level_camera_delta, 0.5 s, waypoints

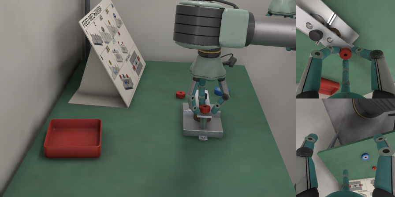R 458 432 1563, 0 100 0, -77 0 -63, 142, tips 0 -82 147, 71 41 147, -71 41 147. L 171 521 1180, 0 100 0, 91 0 -40, 37, tips 0 26 146, 22 -13 147, -23 -13 146. Base. Camera 605, 1 39 92, 100 -3 0

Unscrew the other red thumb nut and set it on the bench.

R500500500500500500500 L500500501500578500474t500487497i487508495m514509495 B500500500
